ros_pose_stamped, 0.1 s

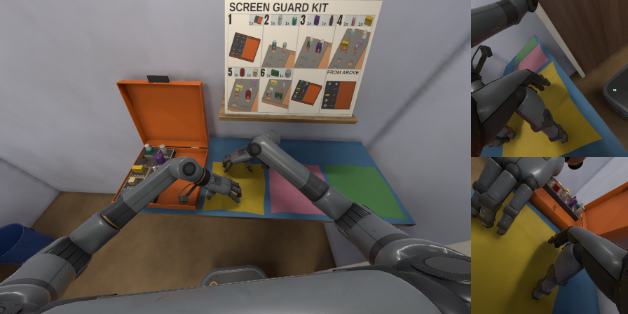R 548 -55 24, 9 0 -100, 17 98 2, 96, tips 17 -13 122, 29 105 124, 6 107 125, -18 107 121. L 413 17 24, 5 -6 -100, 13 99 -5, 96, tips 17 14 121, 29 -106 123, 6 -107 125, -18 -107 121. Base. Head -5 50. Camera 127 -7 618, 64 -6 -77, -9 -100 0
right_pose: {position: {x: 0.5478, y: -0.0554, z: 0.0244}, orientation: {x: 0.086, y: 0.995, z: 0.005, w: 0.044}}
right_gripper: {position: 0.0960}
right_thumb: {thumb_x: 0.0166, thumb_y: -0.0132, thumb_z: 0.1217}
right_index: {index_x: 0.0289, index_y: 0.1048, index_z: 0.1239}
right_middle: {middle_x: 0.0056, middle_y: 0.1067, middle_z: 0.1249}
right_ring: {ring_x: -0.0180, ring_y: 0.1072, ring_z: 0.1209}
left_pose: {position: {x: 0.4125, y: 0.0167, z: 0.0239}, orientation: {x: 0.066, y: 0.997, z: -0.028, w: 0.026}}
left_gripper: {position: 0.0960}
left_thumb: {thumb_x: 0.0174, thumb_y: 0.0138, thumb_z: 0.1211}
left_index: {index_x: 0.0291, index_y: -0.1063, index_z: 0.1233}
left_middle: {middle_x: 0.0056, middle_y: -0.1070, middle_z: 0.1245}
left_ring: {ring_x: -0.0180, ring_y: -0.1074, ring_z: 0.1210}
base: {forward: 0.0000, left: 0.0000, turn_left: 0.000}
head: {pan: -0.087, tilt: 0.874}

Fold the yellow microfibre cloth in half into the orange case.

right_pose: {position: {x: 0.5479, y: -0.0554, z: 0.0242}, orientation: {x: 0.086, y: 0.995, z: 0.005, w: 0.044}}
right_thumb: {thumb_x: 0.0168, thumb_y: -0.0132, thumb_z: 0.1218}
right_index: {index_x: 0.0296, index_y: 0.1061, index_z: 0.1237}
right_middle: {middle_x: 0.0056, middle_y: 0.1069, middle_z: 0.1249}
right_ring: {ring_x: -0.0183, ring_y: 0.1070, ring_z: 0.1207}
left_pose: {position: {x: 0.4076, y: 0.0048, z: 0.0240}, orientation: {x: 0.076, y: 0.997, z: -0.024, w: 0.026}}
left_thumb: {thumb_x: 0.0174, thumb_y: 0.0136, thumb_z: 0.1210}
left_index: {index_x: 0.0289, index_y: -0.1055, index_z: 0.1235}
left_middle: {middle_x: 0.0056, middle_y: -0.1066, middle_z: 0.1243}
left_ring: {ring_x: -0.0177, ring_y: -0.1074, ring_z: 0.1210}
head: {pan: -0.085, tilt: 0.873}
